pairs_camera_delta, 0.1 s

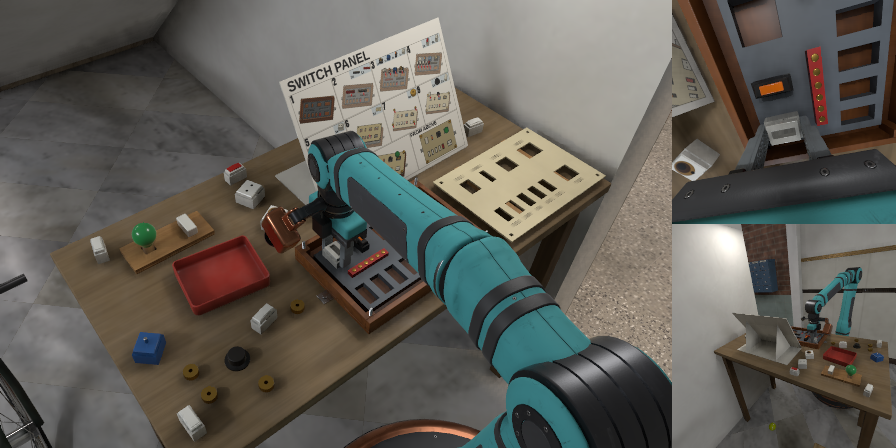R 0 53 1100, -2 69 72, 62 57 -53, 43. Base. Camera 1710, 2 -69 -72

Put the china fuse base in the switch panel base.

position x=+0 y=+1 z=+1 rotation rx=+0.1 ry=+0.1 rz=+0.0 grip=-9 | base forward=+0 left=+0 turn_left=+0.0
